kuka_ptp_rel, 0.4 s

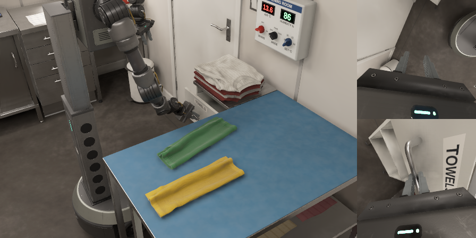R joints 13 15 -71 51 32 -20 -36, 489 -193 701, 77 3 -64, 64 3 77, 12. L joints 83 52 -118 116 -52 -31 77, 455 341 979, 26 0 -97, -91 -34 -24, 38. Torso joints 930. Base. Camera -401 -1751 1959, 36 73 -58, 88 -47 -4

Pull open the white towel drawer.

R: PTP_REL {A1 -3.37, A2 1.86, A3 -0.88, A4 4.65, A5 3.58, A6 -1.04, A7 -1.95}
R: GRIP(0.3)
L: PTP_REL {A1 -0.01, A2 -0.04, A3 0.01, A4 -0.14, A5 0.03, A6 0.09, A7 -0.07}
SET_base({forward 0.3, left 0.0, turn_left 0.02})
